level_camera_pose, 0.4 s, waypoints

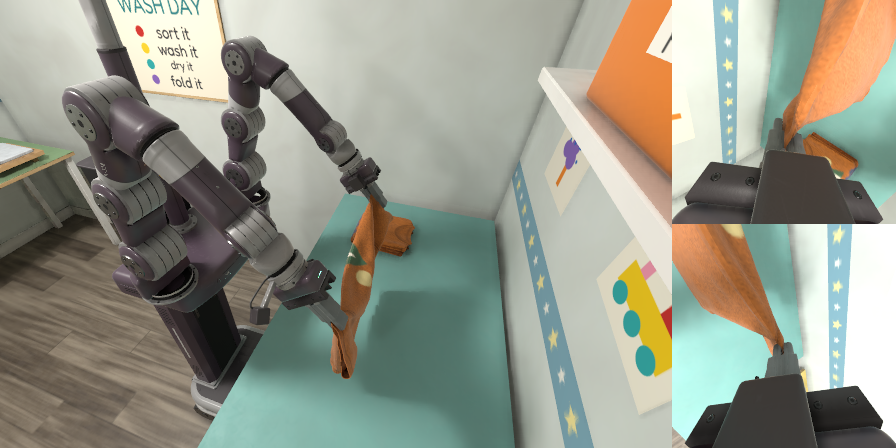R 3 487 328, 61 77 -19, 73 -64 -24, 3. L 122 491 705, 61 77 -19, -73 63 24, 7. Base. Camera 1662, 0 63 78, 100 0 0
R501622332561577481573436476003 L531623426561577481427563524007 B500500500

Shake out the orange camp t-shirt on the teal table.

R499620335561576480573436477000 L529622429561577480427564523001 B498501500
